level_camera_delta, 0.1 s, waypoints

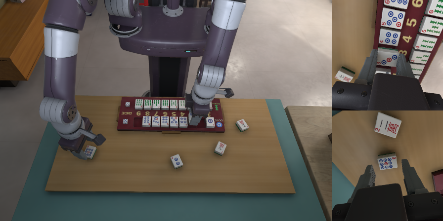R -244 640 277, 0 100 0, 22 0 98, 54. L 117 630 397, -6 100 3, 2 -3 100, 39. Base. Camera 710, 2 83 56, 100 -3 0

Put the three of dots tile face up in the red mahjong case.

R501501500 L501501500500499500461 B500500500
